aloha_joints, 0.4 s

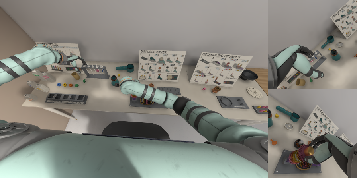R joints 42 6 -62 94 57 -140 148, 400 22 225, 1 -1 -100, 90 -44 1, 32, tips 11 16 104, 21 62 105, 4 61 105. L joints 29 83 -37 103 92 -50 38, 471 379 337, -1 -19 -98, -99 11 -1, 61, tips 13 -3 105, 18 -76 105, 3 -76 105. Torso joints 435. Base. Camera 62 7 773, 52 3 -85, 7 -100 0
[0.508, 1.446, -0.646, 1.794, 1.613, -0.879, 0.664, 0.75, 0.013, -0.003, 0.105, 0.018, -0.076, 0.105, 0.003, -0.076, 0.105, 0.739, 0.110, -1.078, 1.638, 0.987, -2.447, 2.588, 0.40, 0.011, 0.016, 0.104, 0.021, 0.062, 0.105, 0.004, 0.061, 0.105, 0.435, 0.000, 0.000, 0.000]

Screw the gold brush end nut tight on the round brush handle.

[0.510, 1.445, -0.647, 1.795, 1.610, -0.881, 0.668, 0.75, 0.013, -0.003, 0.105, 0.018, -0.076, 0.105, 0.003, -0.075, 0.105, 0.888, 0.356, -1.270, 1.808, 0.889, -1.890, 2.091, 0.41, 0.012, 0.016, 0.104, 0.021, 0.061, 0.105, 0.004, 0.061, 0.105, 0.435, 0.000, 0.000, 0.000]
